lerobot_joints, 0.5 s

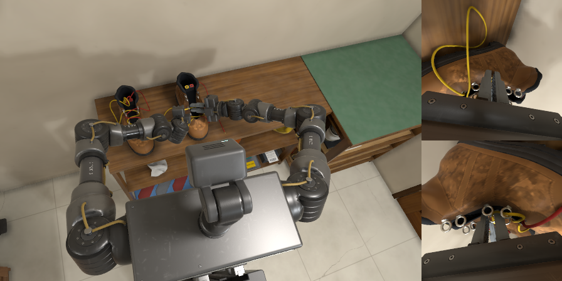R joints 62 38 -99 86 -1 4 5, 622 -103 110, 46 77 -44, -61 -8 -79, 12. L joints 68 8 -104 89 -20 -62 36, 612 -47 113, 77 -25 -59, 62 3 79, 4. Torso joints 840. Base. Camera -26 91 1196, 39 -19 -90, -24 -97 10
{"right_j1.pos": 62.0, "right_j2.pos": 38.1, "right_j3.pos": -98.9, "right_j4.pos": 86.1, "right_j5.pos": -1.0, "right_j6.pos": 3.5, "right_j7.pos": 4.5, "right_grip.pos": 11, "left_j1.pos": 67.8, "left_j2.pos": 8.5, "left_j3.pos": -103.6, "left_j4.pos": 89.4, "left_j5.pos": -19.8, "left_j6.pos": -62.1, "left_j7.pos": 36.2, "left_grip.pos": 4, "t1.pos": 840.0, "forward.pos": 0.0, "left.pos": 0.0, "turn_left.pos": 0.0}

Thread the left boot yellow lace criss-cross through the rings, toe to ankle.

{"right_j1.pos": 62.3, "right_j2.pos": 39.9, "right_j3.pos": -98.7, "right_j4.pos": 89.2, "right_j5.pos": -1.4, "right_j6.pos": 2.2, "right_j7.pos": 4.5, "right_grip.pos": 17, "left_j1.pos": 68.2, "left_j2.pos": 11.8, "left_j3.pos": -100.9, "left_j4.pos": 93.5, "left_j5.pos": -25.6, "left_j6.pos": -62.1, "left_j7.pos": 35.6, "left_grip.pos": 0, "t1.pos": 840.0, "forward.pos": 0.0, "left.pos": 0.0, "turn_left.pos": 0.0}
